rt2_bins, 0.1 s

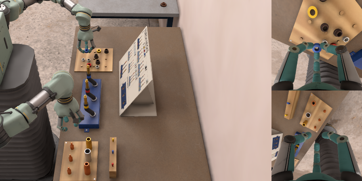R 422 -336 259, 0 0 -100, -100 0 0, 34, tips 0 -26 147, 22 13 146, -22 13 146. L 433 364 71, -1 -2 -100, 89 -45 0, 21, tips 0 19 146, 16 -9 146, -16 -9 146. Base. Camera 627 -1221 1375, 5 69 -72, 100 -3 3

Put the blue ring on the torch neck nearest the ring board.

0 128 128 128 128 128 128 193 128 128 128 128 128 128 128 128 128 130 113 138 127 129 135 243 128 128 128 128 128 128 128 128 128 128 128 128
